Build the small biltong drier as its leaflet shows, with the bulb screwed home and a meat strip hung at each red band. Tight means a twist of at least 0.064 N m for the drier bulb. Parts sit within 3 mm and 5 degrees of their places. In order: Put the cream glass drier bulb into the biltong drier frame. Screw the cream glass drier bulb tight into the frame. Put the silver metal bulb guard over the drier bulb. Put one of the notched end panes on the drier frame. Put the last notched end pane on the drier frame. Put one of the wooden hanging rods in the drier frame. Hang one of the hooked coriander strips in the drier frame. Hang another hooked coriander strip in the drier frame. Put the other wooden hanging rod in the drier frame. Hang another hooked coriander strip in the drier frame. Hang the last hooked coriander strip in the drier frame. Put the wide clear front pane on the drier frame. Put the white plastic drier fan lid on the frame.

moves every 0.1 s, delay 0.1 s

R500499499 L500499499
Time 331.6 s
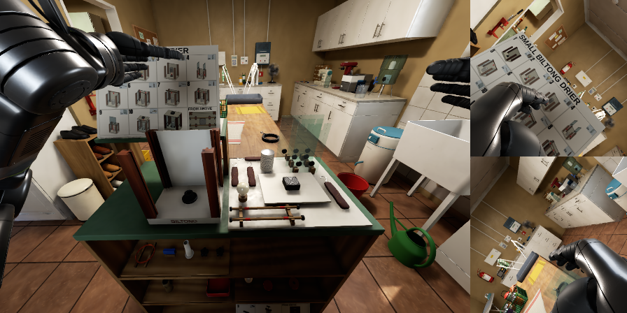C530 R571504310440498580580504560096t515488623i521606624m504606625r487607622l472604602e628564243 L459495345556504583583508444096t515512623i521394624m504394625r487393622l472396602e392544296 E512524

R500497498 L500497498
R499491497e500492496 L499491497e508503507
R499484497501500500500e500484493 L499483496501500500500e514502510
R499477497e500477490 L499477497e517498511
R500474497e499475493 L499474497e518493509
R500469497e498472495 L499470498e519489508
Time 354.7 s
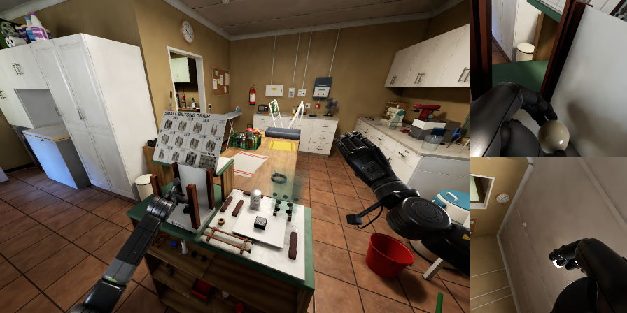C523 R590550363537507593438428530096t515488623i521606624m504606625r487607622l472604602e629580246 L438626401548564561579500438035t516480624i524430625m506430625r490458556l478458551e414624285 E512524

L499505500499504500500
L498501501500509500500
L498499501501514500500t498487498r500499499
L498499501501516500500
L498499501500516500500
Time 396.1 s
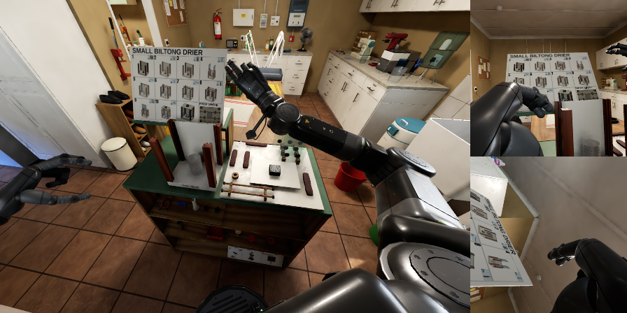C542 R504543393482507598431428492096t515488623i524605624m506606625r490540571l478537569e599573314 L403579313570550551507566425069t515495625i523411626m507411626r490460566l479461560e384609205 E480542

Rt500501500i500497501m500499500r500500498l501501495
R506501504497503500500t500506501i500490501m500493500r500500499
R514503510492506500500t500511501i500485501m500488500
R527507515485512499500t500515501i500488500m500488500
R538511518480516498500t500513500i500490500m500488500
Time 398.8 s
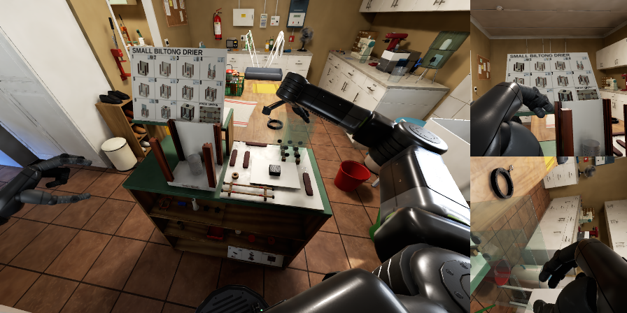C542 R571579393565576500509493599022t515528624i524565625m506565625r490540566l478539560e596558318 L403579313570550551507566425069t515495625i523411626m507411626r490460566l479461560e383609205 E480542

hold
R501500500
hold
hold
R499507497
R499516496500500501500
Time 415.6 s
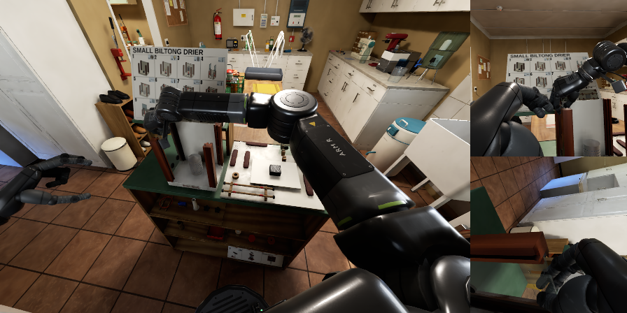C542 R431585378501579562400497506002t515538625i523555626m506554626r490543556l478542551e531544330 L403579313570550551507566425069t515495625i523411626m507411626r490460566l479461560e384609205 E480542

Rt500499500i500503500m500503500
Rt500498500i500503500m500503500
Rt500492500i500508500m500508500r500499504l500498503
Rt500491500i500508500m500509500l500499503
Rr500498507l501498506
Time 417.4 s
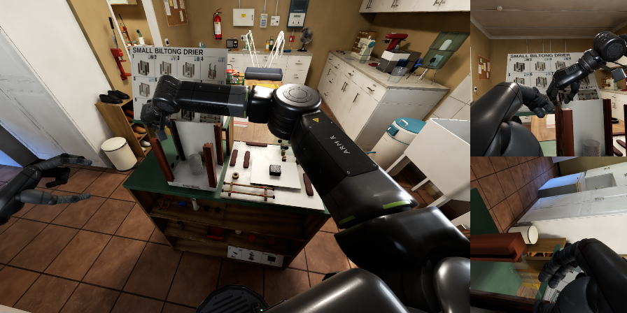C542 R432576378502579561400497507022t515528625i524565626m506565625r490540566l478539560e532539329 L403579313570550551507566425069t515495625i523411626m507411626r490460566l479461560e384609205 E480542

R549484509500515501500e534483502
R558490511500517501500
R561495512500519501500
R561498511500519500500
R559499511500519500500e535494498
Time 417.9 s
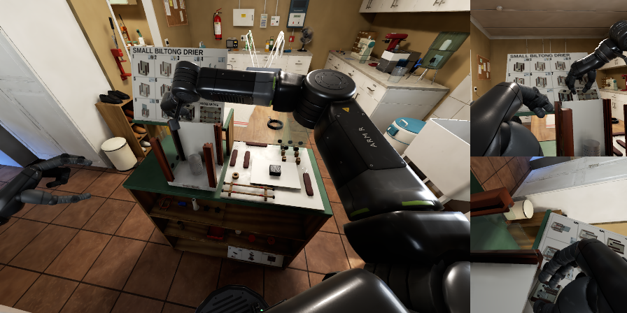C542 R456571382516579559405495532022t515528625i524565626m506566625r490540566l478539560e550534330 L403579313570550551507566425069t515495625i523411626m507411626r490460566l479461560e384609205 E480542

R560501512500520499500
R560502512500520499500
R561503513500520499500
R561503513501520500500
R561504513501520500500e529500494
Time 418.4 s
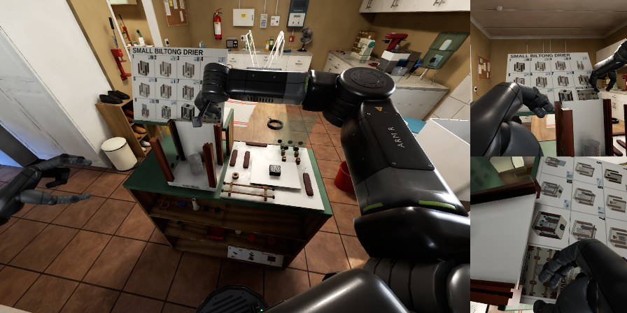C542 R485572388534579551420495560022t515528625i524565626m506566625r490540566l478539560e566534328 L403579313570550551507566425069t515495625i523411626m507411626r490460566l479461560e384609205 E480542

R561504512501520499500
R561503513501520499500
R561504513500520499500
R561504514500520500500e522503493
R561503514501520500500e520502493
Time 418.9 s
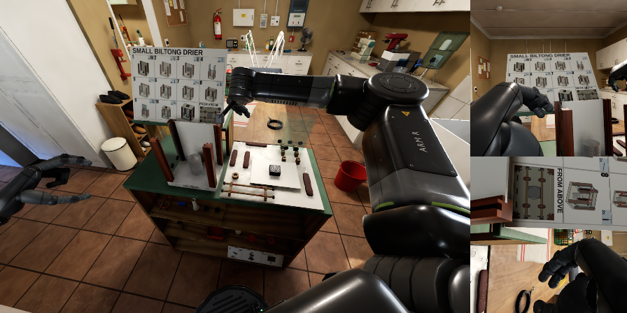C542 R511574393548578540441495581022t515528625i524565626m506566625r490540566l478539560e576535326 L403579313570550551507566425069t515495625i523411626m507411626r490460566l479461560e384609205 E480542

R561502513501520499500e519503493
R561502513501520499500e518504493
R560503513501520499500e515504494
R561502514501520499500e514504494
R561501514501520499500e512505495
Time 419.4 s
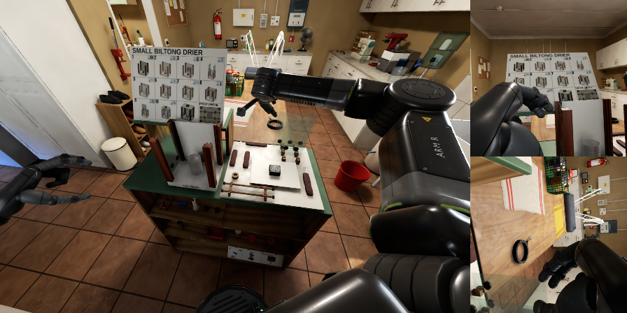C542 R543576400560577521474494596022t515528625i524565626m506566625r490540566l478539560e587537322 L403579313570550551507566425069t515495625i523411626m507411626r490460566l479461560e384609205 E480542

R560502514500520499500e509505496
R560502513500520499500e506504498
R551503511501517499500
R539505508501513499500
R523506505
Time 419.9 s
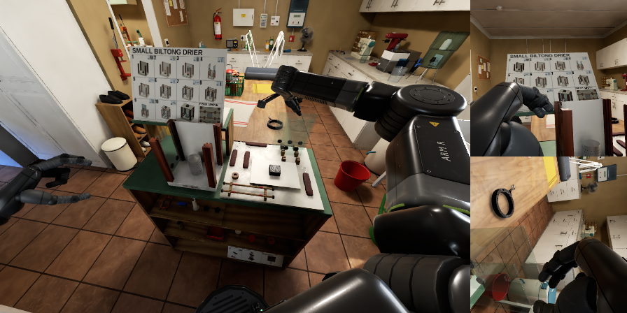C542 R570577406564576502504493600022t515528625i524565626m506566625r490540566l478539560e589539321 L403579313570550551507566425069t515495625i523411626m507411626r490460566l479461560e384609204 E480542

R510503502500503500500
R503499500
hold
hold
hold
hold
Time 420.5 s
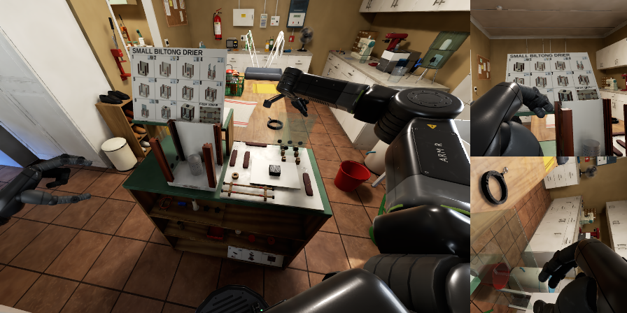C542 R574579407565576499509493599022t515528625i524565626m506566625r490540566l478539560e590540321 L403579313570550551507566425069t515495625i523411626m507411626r490460566l479461560e384609204 E480542

R498499499
hold
hold
hold
R500507498
R500516497501500500500
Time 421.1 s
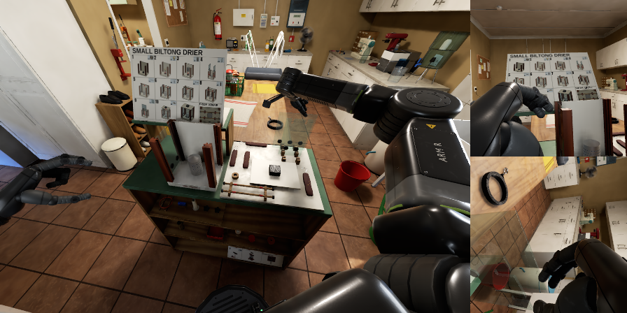C542 R573580407565576500509493599022t515528625i524565626m506566625r490540566l478539560e589540321 L403579313570550551507566425069t515495625i523411626m507411626r490460566l479461560e384609205 E480542

R501522497
R501523498
R500520499
R500517499
R500509499
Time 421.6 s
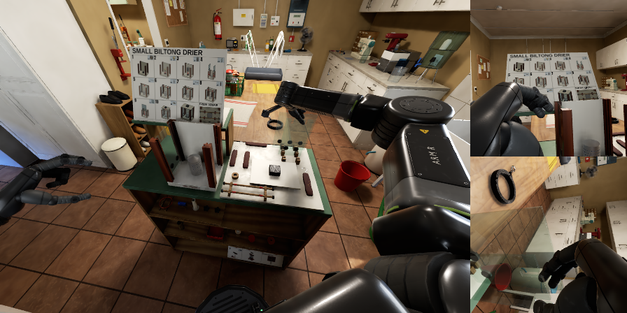C542 R573590406565576500509493599022t515528625i524565626m506566625r490540566l478539560e590545321 L403579313570550551507566425069t515495625i523411626m507411626r490460566l479461560e384609204 E480542

hold
R500499499
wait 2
Rt500506499i500493499m501496500
hold
Rt500506500i500494500m500495500
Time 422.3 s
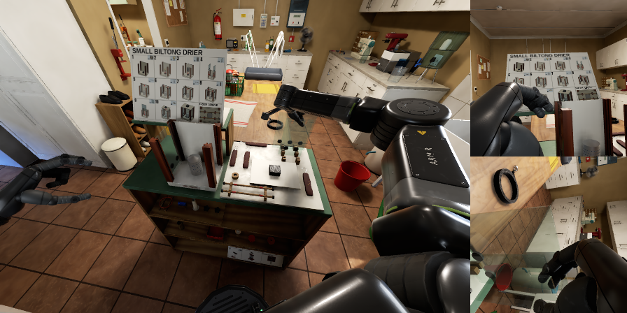C542 R573591406565576500509493599014t515532624i524560625m507563625r490540566l478539560e590545321 L403579313570550551507566425069t515495625i523411626m507411626r490460566l479461560e384609204 E480542

Rt500504500i500496500m500495500
Rt500503500i500496500m500495500
Rt500504500i500495500m500495500
Rt500504500i500495500m500495500
Rt500504500i500495500m500495500
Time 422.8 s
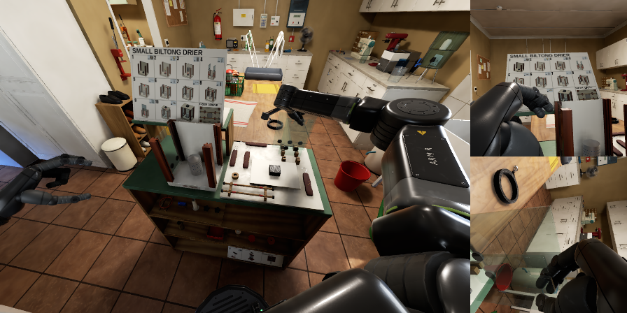C542 R573591406565576500509493599003t515537624i524554626m506555625r490540566l478539560e590545321 L403579313570550551507566425069t515495625i523411626m507411626r490460566l479461560e384609204 E480542

Rt500499500i500499500m500495500
Rt501506498i499497499m500499499
Rt502513495i498495497m499497497r500500497l501500498
Rt502518493i498492496m499496496
Rt502516494i498492497m499494497r500500497l501501497
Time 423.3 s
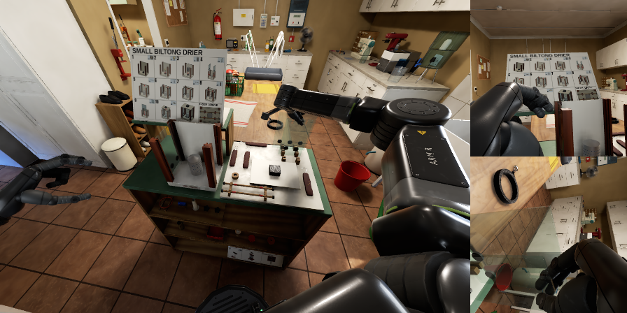C542 R573591406565576500509493599000t515539624i524553625m506554624r490540564l479539558e590545321 L403579313570550551507566425069t515495625i523411626m507411626r490460566l479461560e384609204 E480542

Rr500500497l501500497
Rr500500497
Rt501514495r500500497l500500498
Rr500500497l500500498
hold
Rr500501497l500501498
hold
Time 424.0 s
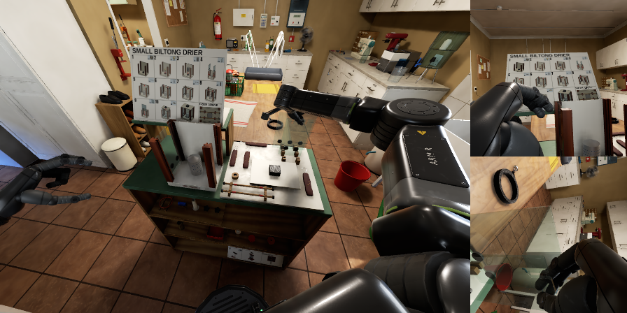C542 R573591406565576500509493599000t515539624i524553626m506553625r490540558l479540553e590545321 L403579313570550551507566425069t515495625i523411626m507411626r490460566l479461560e384609204 E480542

hold
Rr500501499l500501499
R500493499
R500484499e499491499
R500472499r500501499l500501499
R500464498
R494461496500498500500
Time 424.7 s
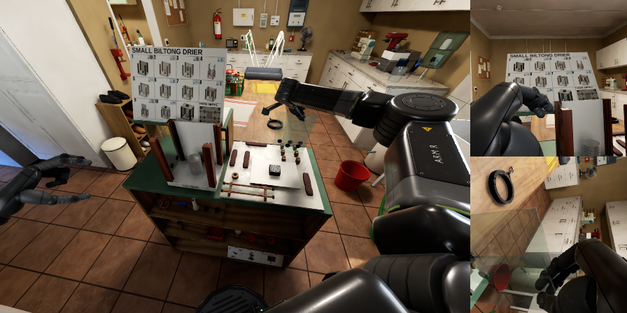C542 R573583406565576500509493599000t515539624i524553626m506553625r490542556l478542551e590541321 L403578313570550551507566425069t515495625i523411626m507411626r490460566l479461560e383609204 E480542

R485463493499493499500r499502499
R473467487498486499500
R461468482497480499500e504485494
R453468479496477499500e502483494
R450469478496475499500e499484496
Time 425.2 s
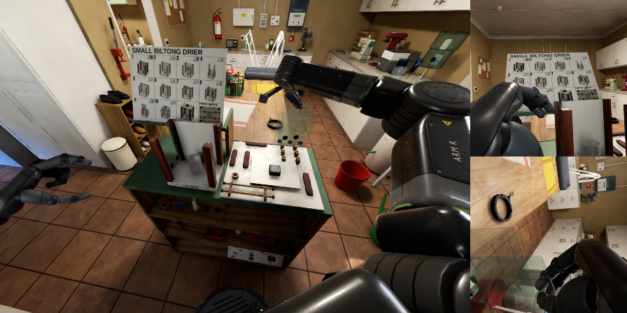C542 R562568402564576511489495599000t515539624i524553626m506553625r490543556l478542551e591537319 L403579313570550551507566425069t515495625i523411626m507411626r490460566l479461560e383609204 E480542

R449470478496474499500e498487497
R450470478496474500500e498488497
R450470478496474500500e494487499
R451470478496474500500e493487499
R451471479496474500500e491487500
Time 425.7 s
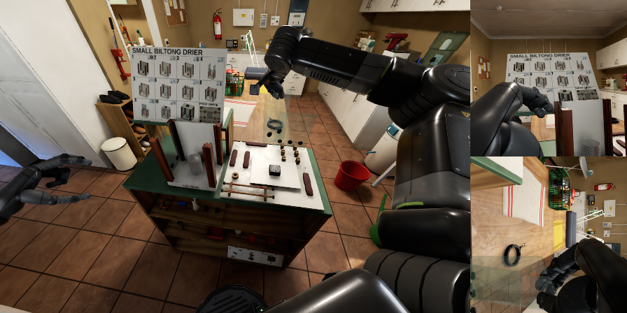C542 R538555393556576532449502586000t515539624i524553626m506553625r490543556l478542551e590530318 L403579313570550551507566425069t515495625i523411626m507411626r490460566l479461560e384609205 E480542

R452471479497475501500
R452470480497475502500
R452469479497475502500
R452469480497475502500t501514495i498491496m500495497
R452469480498475503500e481488503
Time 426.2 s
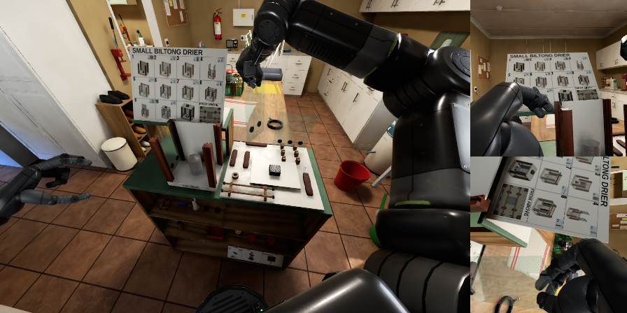C542 R511540383536579549416505554000t515539624i524552626m506553625r490543556l478542551e582523319 L403579313570550551507566425069t515495625i523411626m507411626r490460566l479461560e384609205 E480542

R452470481498476504500e479489504
R453470481498476505500e478490504
R454472482498477505500
R456475483499478506500
R463482486499482505500
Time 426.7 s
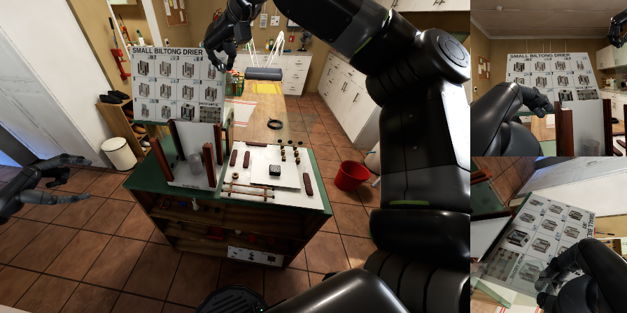C542 R487527375510582556402500518000t514539624i525552625m506554624r490543556l478542551e572519321 L403579313570550551507566425069t515495625i523411626m507411626r490460566l479461560e384609205 E480542

R473493489499487505500
R485500494500493503500
R495501497
hold
hold
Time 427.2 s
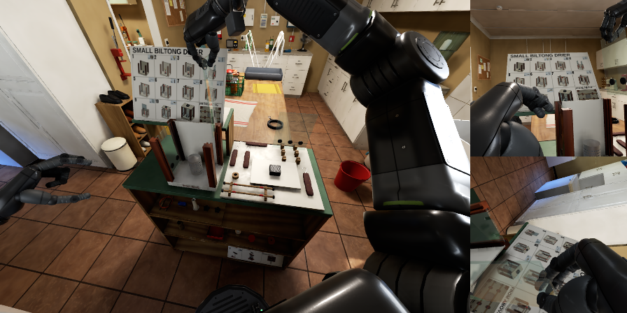C542 R479525372500582557400495506000t514539624i525552625m506554624r490543556l478542551e568520323 L403579313570550551507566425069t515495625i523411626m507411626r490460566l479461560e384609205 E480542

hold
hold
hold
R502500499
R503500499
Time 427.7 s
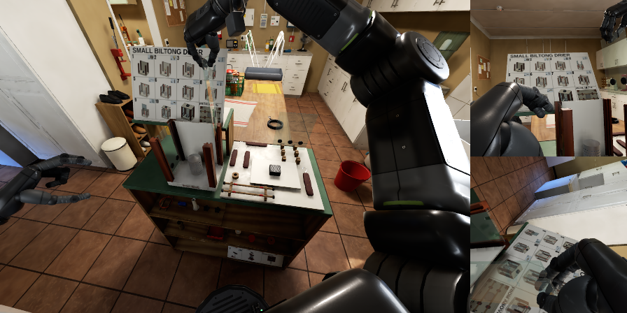C542 R479525373500583556400495506000t514539624i525552625m506554624r490543556l478542551e569520323 L403579313570550551507566425069t515495625i523411626m507411626r490460566l479461560e384609205 E480542

hold
hold
hold
hold
R501499499500501501500
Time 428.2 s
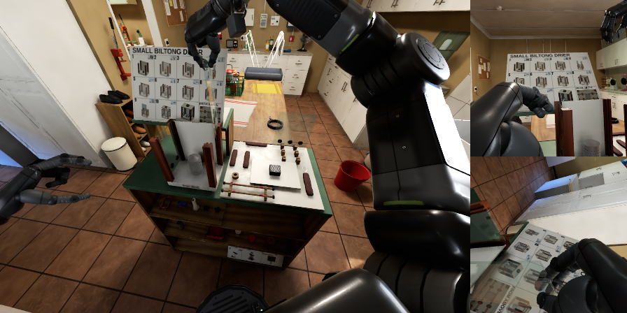C542 R479526373500583556400495506000t514539624i525552625m506554624r490543556l478542551e569520323 L403579313570550551507566425069t515495625i523411626m507411626r490460566l479461560e384609205 E480542

R501499499500502501500
R501500499500503501500
R501500499500504501500
R501501499500504501500
R501501499500505502500
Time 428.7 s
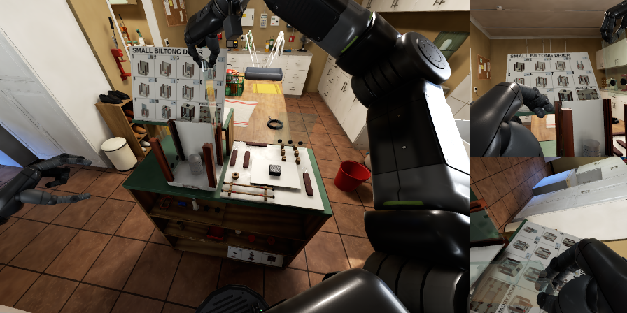C542 R479526373501583556401494511000t514539624i525552625m506554624r490543556l478542551e569520323 L403579313570550551507566425069t515495625i523411626m507411626r490460566l479461560e384609205 E480542

R501501499501505502500
R501501499501505502500t502515495i497492497
R501501499501505501500
R501501499500505501500
R501500499500504501500e501496498
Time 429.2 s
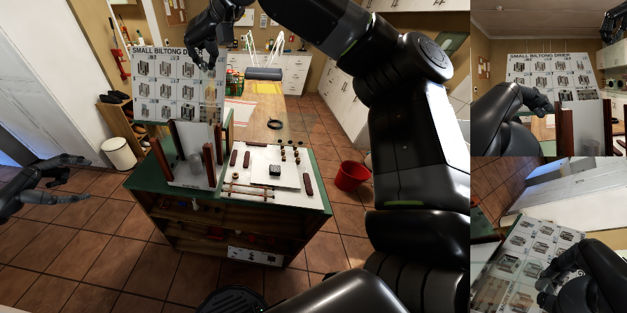C542 R479527373504582557402491519000t514539624i524552625m506554625r490543556l478542551e569520322 L403579313570550551507566425069t515495625i523411626m507411626r490460566l479461560e384609205 E480542

R501500499500503501500
hold
hold
hold
hold
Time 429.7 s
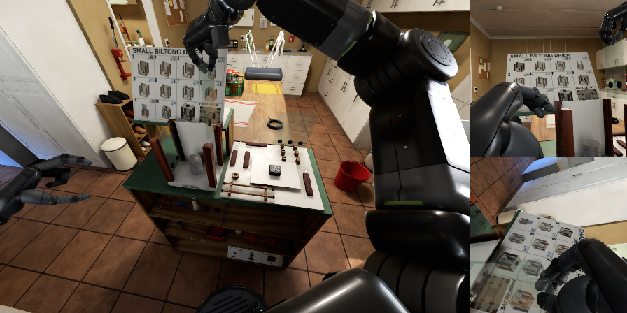C542 R479528373505582557403490522000t514539624i524552625m506554625r490543556l478542551e570519322 L403579313570550551507566425069t515495625i523411626m507411626r490460566l479461560e384609205 E480542

R501499498
hold
R501500497
R501501497
R501502497
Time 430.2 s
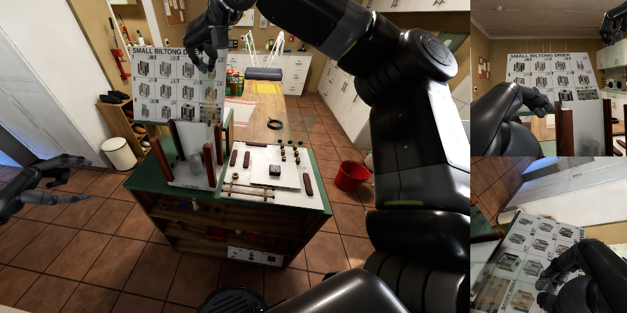C542 R479528372505582557403490522000t514539624i524552625m506554625r490543556l478542551e570519322 L403579313570550551507566425069t515495625i523411626m507411626r490460566l479461560e384609205 E480542

R502503498
R502503499
R502504500
R501503499
R501502499
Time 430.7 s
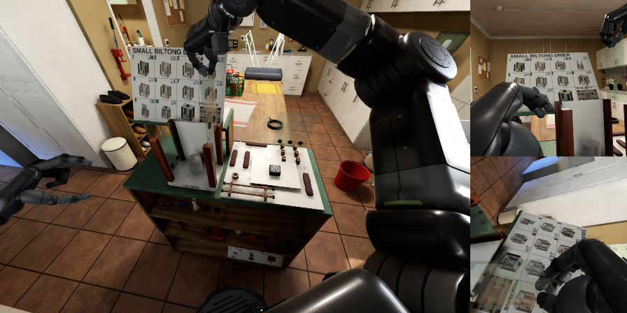C542 R479531372505582557403490522000t514539624i524552625m506554625r490543556l478542551e570520322 L403579313570550551507566425069t515495625i523411626m507411626r490460566l479461560e384609205 E480542

R501500500
R502500502
R502499503
R502499503
hold
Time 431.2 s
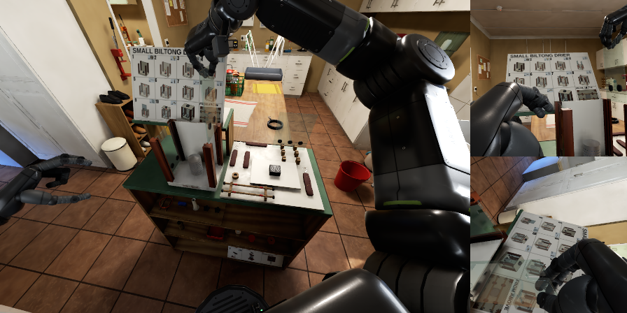C542 R479531373505582557403490522000t514539624i524552625m506554625r490543556l478542551e570521323 L403579313570550551507566425069t515495625i523411626m507411626r490460566l479461560e384609205 E480542

hold
hold
R502498499
hold
hold
R502499499500499500500
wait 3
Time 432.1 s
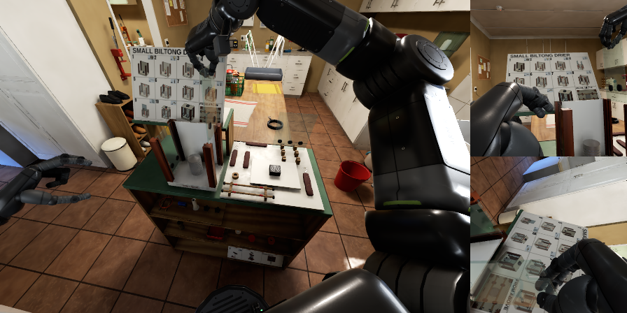C542 R479531374504582557403491521000t514539624i524552625m506554625r490543556l478542551e570521323 L403579313570550551507566425069t515495625i523411626m507411626r490460566l479461560e384609205 E480542

Rt503515494m500495498
R502501499
R502503499
R502504499
R501503499
R501502499
hold
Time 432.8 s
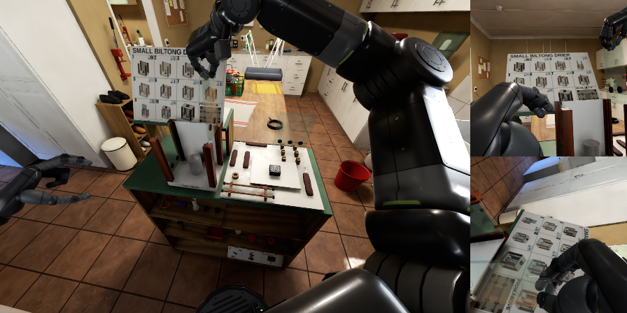C542 R479533374504582557403491521000t515539624i524552625m507554625r490543556l478542551e571522323 L403579313570550551507566425069t515495625i523411626m507411626r490460566l479461560e384609205 E480542

hold
hold
R502503496502500501500
R501509494503500501500
R501514492504500500500
R501517492504500500500
